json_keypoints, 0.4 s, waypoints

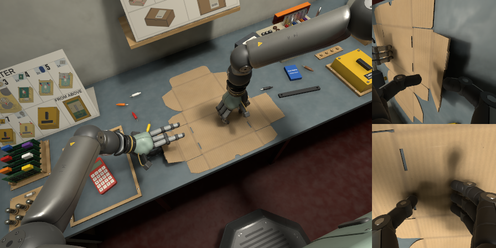R 581 -44 21, 0 0 -100, 0 100 0, 55, tips 0 -37 145, 23 35 147, 0 35 147, -23 35 147. L 546 259 45, 0 -67 -74, -1 74 -67, 31, tips 0 22 126, 23 -102 129, 0 -26 131, -23 -102 129. Base. Camera 179 243 763, 51 -11 -85, -38 -92 -11
{"right": {"points": [580.0, -44.1, 140.6, 580.7, -81.1, 20.5, 580.6, -6.2, 20.8], "thumb": [0.0, -37.1, 145.4], "index": [23.0, 35.4, 146.7], "middle": [0.0, 35.4, 146.7], "ring": [-23.0, 35.1, 146.6]}, "left": {"points": [546.3, 339.2, 134.3, 546.0, 277.5, 28.2, 546.3, 239.9, 62.2], "thumb": [0.0, 22.2, 125.7], "index": [23.0, -102.4, 129.2], "middle": [0.0, -26.2, 130.8], "ring": [-23.0, -102.4, 129.2]}, "base": [0.0, 0.0, 0.000]}

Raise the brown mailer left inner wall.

{"right": {"points": [578.3, -43.0, 129.9, 579.4, -81.1, 10.0, 579.3, -5.6, 9.8], "thumb": [0.0, -34.7, 145.7], "index": [23.0, 38.9, 148.4], "middle": [0.0, 37.6, 147.3], "ring": [-23.0, 34.1, 146.5]}, "left": {"points": [547.8, 312.0, 155.9, 547.1, 254.4, 47.3, 547.2, 214.3, 81.3], "thumb": [0.0, 24.8, 129.6], "index": [23.0, -102.8, 129.7], "middle": [0.0, -26.4, 130.1], "ring": [-23.0, -102.8, 129.7]}, "base": [-0.1, 0.1, 0.000]}
